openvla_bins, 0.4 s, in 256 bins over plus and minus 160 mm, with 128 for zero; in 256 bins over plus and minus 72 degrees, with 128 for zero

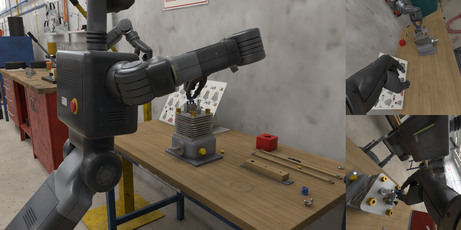R 76 -77 1178, -22 80 56, -85 13 -51, 5, tips 16 33 125, 15 61 126, 6 44 67, -10 41 60, -22 40 54. L -145 -239 1447, 1 97 24, -92 -9 38, 15, tips 15 -26 124, 15 -68 125, 7 -43 74, -10 -40 66, -22 -39 60. Base. Camera 1233, -1 -97 -24

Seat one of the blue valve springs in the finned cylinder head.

127 132 126 130 128 128 0 128 128 128 128 128 128 128 128 128 128 128 128 128 128 128 128 128 128 128 128 128 38 128 128 128 128 128 128 128 128 128 128 128 128 128 128 128 128 128 128
